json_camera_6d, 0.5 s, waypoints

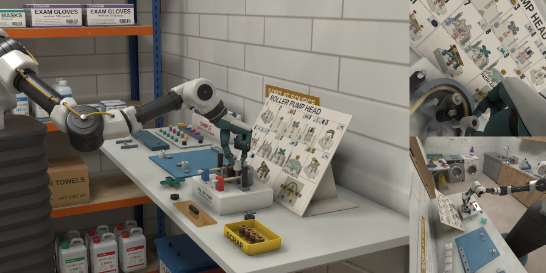R 93 65 1514, 9 99 5, 90 -11 43, 8, tips 16 30 124, 16 60 125, 7 45 63, -10 43 56, -22 42 51. Base. Camera 554, 0 -97 -24
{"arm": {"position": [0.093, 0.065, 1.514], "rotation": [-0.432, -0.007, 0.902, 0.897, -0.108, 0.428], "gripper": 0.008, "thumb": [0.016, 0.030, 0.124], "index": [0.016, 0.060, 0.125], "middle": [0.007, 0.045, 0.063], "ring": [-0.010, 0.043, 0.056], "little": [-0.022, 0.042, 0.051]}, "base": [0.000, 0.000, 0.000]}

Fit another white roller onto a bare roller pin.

{"arm": {"position": [0.093, 0.074, 1.516], "rotation": [-0.432, -0.007, 0.902, 0.897, -0.108, 0.429], "gripper": 0.000, "thumb": [0.018, 0.044, 0.120], "index": [0.018, 0.047, 0.121], "middle": [0.007, 0.045, 0.063], "ring": [-0.010, 0.043, 0.055], "little": [-0.022, 0.041, 0.051]}, "base": [0.000, 0.000, 0.000]}
